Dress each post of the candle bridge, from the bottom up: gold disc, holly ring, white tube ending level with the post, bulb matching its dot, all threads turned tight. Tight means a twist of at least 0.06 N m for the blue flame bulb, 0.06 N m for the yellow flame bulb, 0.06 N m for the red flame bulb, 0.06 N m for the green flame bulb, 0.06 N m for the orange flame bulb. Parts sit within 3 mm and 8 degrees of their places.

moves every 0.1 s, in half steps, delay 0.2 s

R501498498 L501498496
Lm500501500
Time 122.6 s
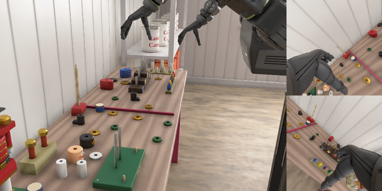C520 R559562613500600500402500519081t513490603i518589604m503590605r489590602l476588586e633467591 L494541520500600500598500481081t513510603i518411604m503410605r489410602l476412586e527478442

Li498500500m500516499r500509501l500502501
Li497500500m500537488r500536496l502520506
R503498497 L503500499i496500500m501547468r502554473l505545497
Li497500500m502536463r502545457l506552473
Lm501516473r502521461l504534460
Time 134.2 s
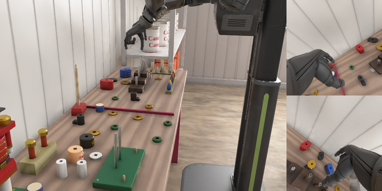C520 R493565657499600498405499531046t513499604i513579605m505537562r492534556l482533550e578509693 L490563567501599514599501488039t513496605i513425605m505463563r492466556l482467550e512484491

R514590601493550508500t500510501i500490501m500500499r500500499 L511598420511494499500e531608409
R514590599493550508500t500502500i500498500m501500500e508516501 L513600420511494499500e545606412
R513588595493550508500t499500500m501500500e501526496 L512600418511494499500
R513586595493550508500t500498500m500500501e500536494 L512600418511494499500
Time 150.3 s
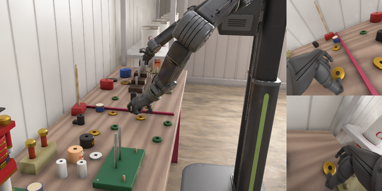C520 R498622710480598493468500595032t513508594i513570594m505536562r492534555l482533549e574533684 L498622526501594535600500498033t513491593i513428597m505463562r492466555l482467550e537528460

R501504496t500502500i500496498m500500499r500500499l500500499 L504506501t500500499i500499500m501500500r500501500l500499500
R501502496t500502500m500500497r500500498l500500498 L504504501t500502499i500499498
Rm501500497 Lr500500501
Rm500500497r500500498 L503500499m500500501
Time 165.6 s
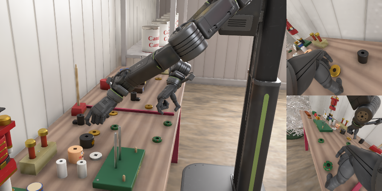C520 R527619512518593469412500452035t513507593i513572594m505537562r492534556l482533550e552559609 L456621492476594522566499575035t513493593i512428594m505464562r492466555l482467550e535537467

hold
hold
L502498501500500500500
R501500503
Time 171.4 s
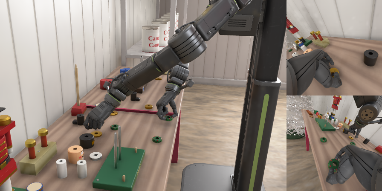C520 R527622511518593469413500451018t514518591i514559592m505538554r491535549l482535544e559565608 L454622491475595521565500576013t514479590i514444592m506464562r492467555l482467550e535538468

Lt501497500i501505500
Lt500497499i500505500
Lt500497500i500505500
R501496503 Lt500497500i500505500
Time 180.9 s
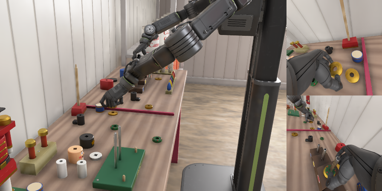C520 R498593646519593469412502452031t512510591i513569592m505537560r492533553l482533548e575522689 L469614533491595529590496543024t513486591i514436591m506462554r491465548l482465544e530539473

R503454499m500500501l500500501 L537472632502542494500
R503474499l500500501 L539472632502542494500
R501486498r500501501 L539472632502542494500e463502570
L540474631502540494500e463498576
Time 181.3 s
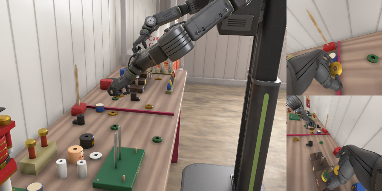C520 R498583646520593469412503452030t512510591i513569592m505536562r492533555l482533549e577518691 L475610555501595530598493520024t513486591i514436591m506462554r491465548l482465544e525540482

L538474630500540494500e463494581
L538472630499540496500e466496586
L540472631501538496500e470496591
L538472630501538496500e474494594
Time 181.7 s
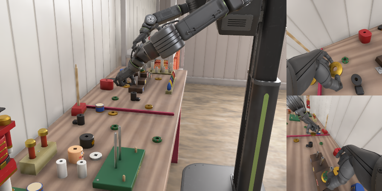C520 R498582646520593469412503452030t512510591i513569592m505536562r492534555l482533550e577517691 L481606574509595529600490500024t513486591i514436591m506462554r491465548l482465544e520539491

L538474630501536496500e478492600
L538478628501534496500e485492604
L538486622501530496500e493496605
L532502596501522496500e503502589
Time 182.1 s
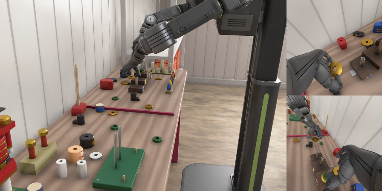C520 R498582646520593469412503452030t512510591i513569592m505536562r492534555l482533550e577517691 L487602598519595525596487476024t513486591i514436591m506462554r491465548l482465544e515538510

L523516566t501495498i500504500e508510566
L512516533
L506510513502502501500
hold
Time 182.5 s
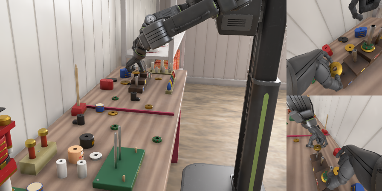C520 R498582646520593469412503452030t512510591i513569592m505536562r492534555l482533550e577517691 L492602614524594523593485465024t513485591i514436592m506462554r491465548l482465544e515539523

hold
hold
hold
hold
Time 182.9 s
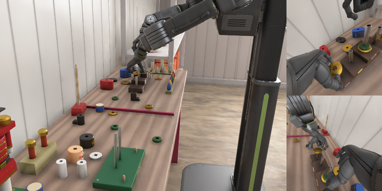C520 R498582646520593469412503452030t512510591i513569592m505536562r492534555l482533550e577517691 L492603615524594523592486464024t514485590i513435592m506462554r491465548l482465544e516539523

hold
L501498496
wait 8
R501498496
hold
hold
hold
L501506498501500504500
L501512498502500507500
L501518496
L501518496
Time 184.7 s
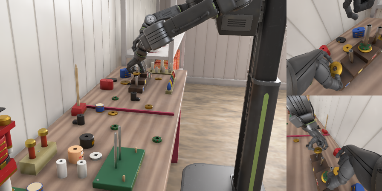C520 R498582646520593469412503452030t512510591i513569592m505536562r492534555l482533550e577517691 L492604615523594523592486464024t514485590i513435592m506462554r491465548l482465544e516540523

L501520496
L501526498
L501542498
L501560498
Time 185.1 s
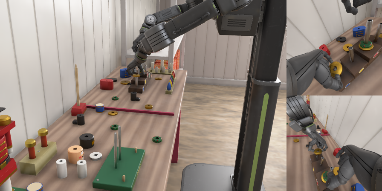C520 R498582646520593469412503452030t512510591i513569592m505536562r492534555l482533550e577517691 L492607614521595524593489464024t514485590i513435592m506462554r491465548l482465544e517542523

L503566499t499496499
L503560497e520522523
L503540497
R503498497
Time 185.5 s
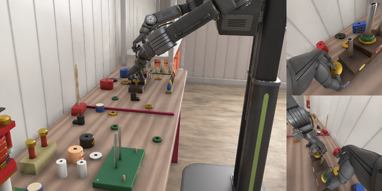C520 R498582646520593469412503452030t512510591i513569592m505536562r492534555l482533550e577517691 L492617615521595524593488464024t514485590i513435592m506462554r491465548l482465544e520547526

hold
hold
hold
R497502491500502500500 Lt500497499i501504499
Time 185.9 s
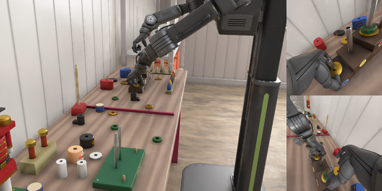C520 R498582646520593469412503452030t512510591i513569592m505536562r492534555l482533550e577517691 L492620614521595524593489464024t513485590i513435592m506462554r491465548l482465544e521547527

R494506481500506500500 L501496498t500499500i500501500
R487514468500510500500 Lt500501500i500499500
R483520457500512500500 L501492498t500502500
R476528446501516503500 L502476494t499502500i500498500
R472532438501520503500 L500456487t498503500i499497500
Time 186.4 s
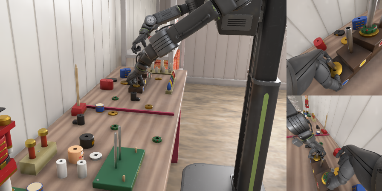C520 R497583644519593468411503454030t512510591i513569592m505536562r492534555l482533550e576518690 L492620614521595524593489464025t513486591i513435592m506462554r491465548l482465544e521547527

R469534433501524503500 L494438460499494502500t499506502i499494502m500501504r500500502l500500502
R468536431502526501500 L489432431499490502500t500505502m500500505r500500503l500501503
R468536429502528501500 L485450398501484503500t501504502m500500505r500501503e482478400
R468536429502528501500 L481472376501480503500m500500505r500500502l501502503e492484388
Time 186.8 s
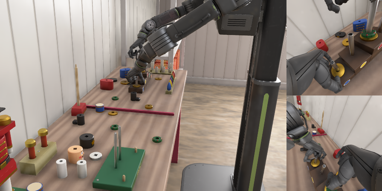C520 R492589633515593467406502465030t512510591i513569592m505536562r492534555l482533550e568521686 L491613611520595524593489466032t512491592i512430593m506463556r491465549l482465544e518544520

R468536429501530503500 L479494365501478503500r500500502l501501503e506490384
R468536431501530503500 L479506359501476503500r500500502l501501503e518494386
R470536431501530503500 L479510359501474504500e526494388
R470536431501530503500 L479510359501474504500r500500502e533492393
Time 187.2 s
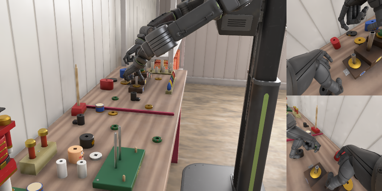C520 R487595623510594466402503478030t512510591i513569592m505536562r492534555l482533550e562524682 L489609595516595526596491475035t513493593i512428594m506463561r491465552l482467548e518542506

R469536433503530503500 L479512359501472504500e535488398
R467536433503530503500 L479510359501472504500
R467536433501530503500 L479512359501472504500r500501501
R467536433501530503500 L478510360501472504500
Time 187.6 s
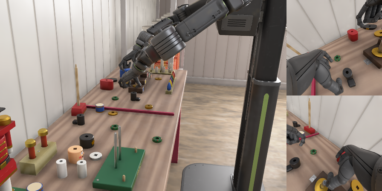C520 R481601612504594466400502494030t512510591i513569592m505536562r492534555l482533550e557533674 L485610572510595529599493489035t513493593i512428594m506463562r491466554l482468550e523541488

R469538433501530503500e470552423 L478512360501472504500e544478422
R469538433502530501500 L478512360501472504500e542474429
R470538431502528501500 L478510360501474504500
R469538433502528501500 L478510360501474504500
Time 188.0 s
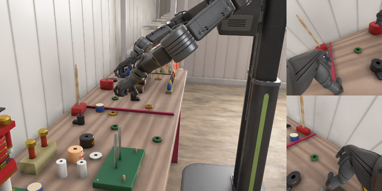C520 R476607601497594466401501511030t512510591i513569592m505536562r492534555l482533550e553542663 L481612549503595531600496505035t513493593i512428594m506463562r492466555l482468550e530539473

R470540436501526503500 L478510360501474504500
R472542438501524503500 L477512362501476504500
R477544448501520503500 L479520369501476504500
R482542458502514501500 L483532379501480504500e524490476
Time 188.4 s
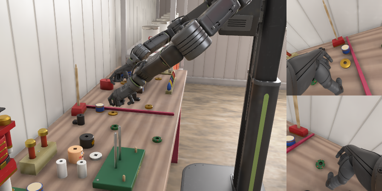C520 R469615589491594468404501528030t512510591i513569592m505536562r492534555l482533550e548551645 L476615523495595532598498522035t513493593i512428594m506463562r492466555l482468550e540533460

R490538474502508501500 L487542410499486504500
R494530487 L492544441499492502500
R497518497 L497534472
R500508500
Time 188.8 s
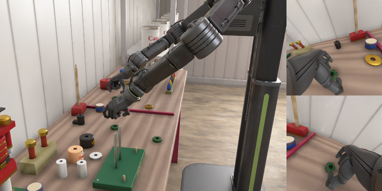C520 R466621582489594469406500535030t512510591i513569592m505536562r492534555l482533550e546554634 L473620504490594531595500532035t513493593i512428594m506463562r492466555l482468550e543533457

hold
hold
hold
hold
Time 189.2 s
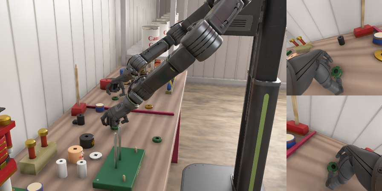C520 R466623581488595470406500535030t512510591i513569592m505536562r492534555l482533550e546554633 L473624502489594531594500533035t513493593i512428594m506463562r492466555l482468550e543534458

hold
R503500505 L503498505
hold
hold
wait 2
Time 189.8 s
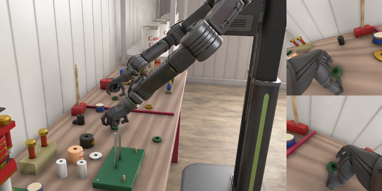C520 R466624582488595470406500535030t512510591i513569592m505536562r492534555l482533550e547554633 L473624502489595531594500533035t513493593i512428594m506463562r492466555l482468550e543534458

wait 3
R501512503 L502510501
R503524503500502500500 L504520501
R503528503 L504526501
R501522503 L504520501
R501512503 L502510501
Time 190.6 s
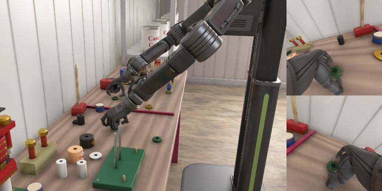C520 R466625582488595470407500536030t512510591i513569592m505536562r492534555l482533550e547554632 L473625502489595531595500533035t513493593i512428594m506463562r492466555l482468550e543535459

hold
Lt501500500
hold
hold
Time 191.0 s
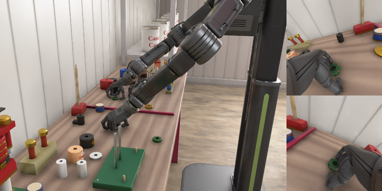C520 R466628582488595470407500536030t512510591i513569592m505536562r492534555l482533550e547555630 L473628502489594531595500533035t513493593i512428594m506463562r492466555l482468550e543537460

Rt501505500i500495500 Lt500494498i501505498
L501502503
Ri501495500
Rt501504500i501495500 Lt500497499i500503499
Rt500503500i500495500 Lt500495499i500505499
Ri500495500 Li500505500
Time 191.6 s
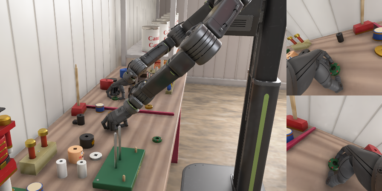C520 R466628582488595470407500536023t513514591i514564592m505536562r492534555l482533550e547555630 L473628502489594531595500533027t513488591i513433592m506463562r492466555l482468550e543537460

Rt500502500i500495500 Li501505500
Rt500498500i500499500 Li501505500
Rt500501499i501497498m500500498r500500499l500500499 Li501505500
Rt500503499i501497498m500500497r500500497l501500498 Lt500503500i500501500
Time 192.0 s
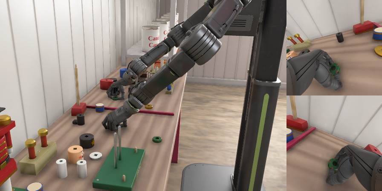C520 R466628582488595470407500536019t513516591i514559592m505536562r492534555l482533550e547555630 L473628502489594531594500533020t513483590i514439592m506463562r492466555l482468550e543537460

Rt501505499i501495499 Lt500499500i500502499m500500499r500500499
Rm500500497l501500498 Lt500497499i500503498m500500497r500500497l500500498
Rt500504499m500500497r500500498l500500498 Li500505498
Rr500500498l500500498 Lt501496499i501505499m500500497l501500498
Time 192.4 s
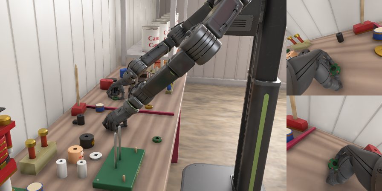C520 R466628582488595470407500536018t514517591i514559591m505536560r492534553l483533548e547555630 L473628502489595531594500533020t513484590i514441591m506463561r492466555l482468550e543537460

Rm500500497r500500498l500500498 Lm500500497r500500498l501499498
Lr500500498
Ri501494498r500501498l500501498 Lm500500497r500500498l500500498
Rm500501498
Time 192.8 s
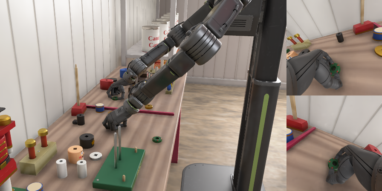C520 R466628582488595470407500536017t514518591i514559592m505537557r492534551l482533546e547555630 L473628502489595531594500533018t514482590i514441591m506463558r492467552l483467547e543537460

L502500501t499498499m500500498r500499498l500500498
hold
Rt500502499r500501499
R502494501
R502488501 L502498501r500499499l500499500
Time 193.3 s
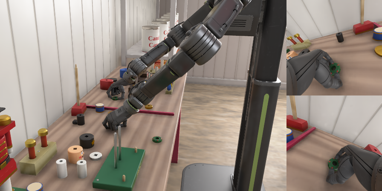C520 R466628582488595470407500536018t514518591i514559592m505538554r492535549l482534544e547555630 L473628502489594531594500533018t514482590i514441592m506463555r492466549l482467544e543537460

R502480501 L502496501
R502474501e493488517 L502490501
R502468501e492486518 L504482501
R503470503 L504472501
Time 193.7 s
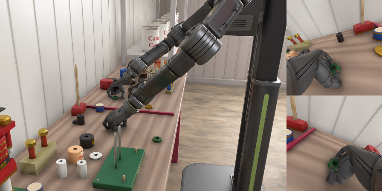C520 R466627582488595470407500536018t514518591i514559592m505538554r492535548l482534544e547555631 L473628502489595531595500533017t514482591i514441592m506463555r492465549l482466544e543537460

L504466501
L502470501
R502496501 L501480503
hold
